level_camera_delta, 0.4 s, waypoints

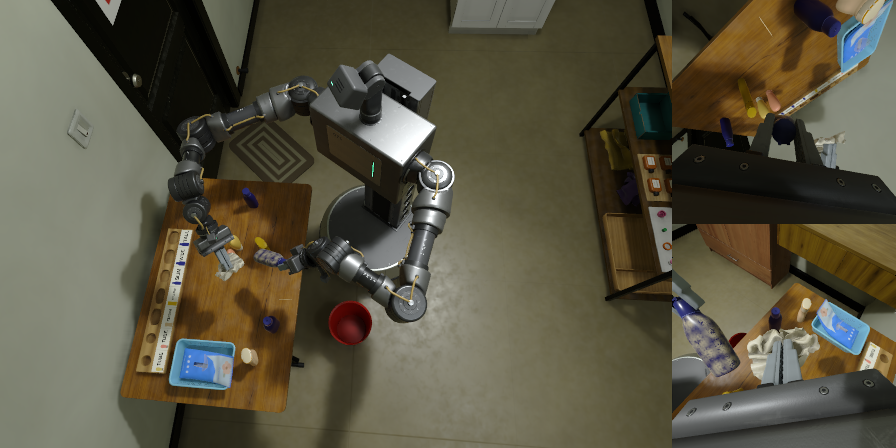R -422 1325 392, 30 70 -64, -74 -25 -62, 2. L -240 1362 402, -68 73 5, -60 -52 -60, 28. Base. Camera 2344, -5 93 37, 100 5 0

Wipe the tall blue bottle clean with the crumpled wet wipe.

R500500500500500500498 L500500500500500500488 B500500483
